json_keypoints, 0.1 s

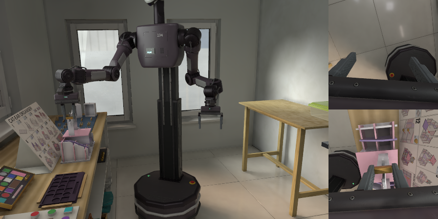R 647 -284 957, -1 -1 -100, 50 -86 0, 35. L 245 370 832, 17 3 -99, 17 -99 0, 110. Base. Camera 1595 580 1251, -92 -33 -22, -34 94 -3
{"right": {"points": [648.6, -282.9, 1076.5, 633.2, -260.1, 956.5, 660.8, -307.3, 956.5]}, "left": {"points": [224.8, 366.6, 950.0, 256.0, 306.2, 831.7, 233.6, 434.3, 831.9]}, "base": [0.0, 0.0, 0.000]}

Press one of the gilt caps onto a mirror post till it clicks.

{"right": {"points": [648.0, -283.1, 1071.4, 635.0, -264.5, 951.4, 657.7, -303.2, 951.4]}, "left": {"points": [224.6, 366.4, 950.1, 255.9, 306.1, 831.7, 233.5, 434.2, 832.0]}, "base": [-0.1, -0.2, 0.000]}
